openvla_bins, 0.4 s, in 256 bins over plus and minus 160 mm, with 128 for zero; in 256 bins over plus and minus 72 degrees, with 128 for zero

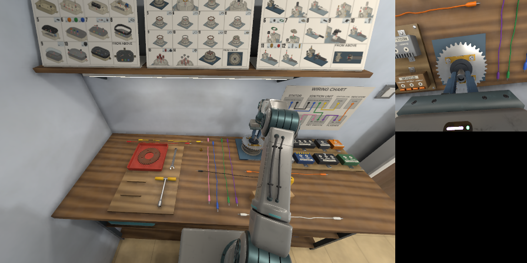R 375 32 920, 0 76 65, -100 -5 6, 21. Base. Head 2 41. Camera 761, 0 -75 -66

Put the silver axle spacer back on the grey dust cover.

126 131 125 128 128 128 0 128 128 128 128 128
